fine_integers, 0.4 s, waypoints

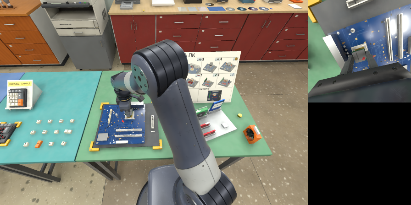R 449 293 55, -1 -1 -100, -100 -1 1, 39. Base. Head 0 52. Camera 16 154 688, 62 0 -79, 0 -100 0
44896,29288,5471,22299,-21993,12,3902,0,0,0,-21,9072

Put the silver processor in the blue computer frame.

44455,29207,3979,22480,-21849,115,3419,15,15,-3,-26,9070
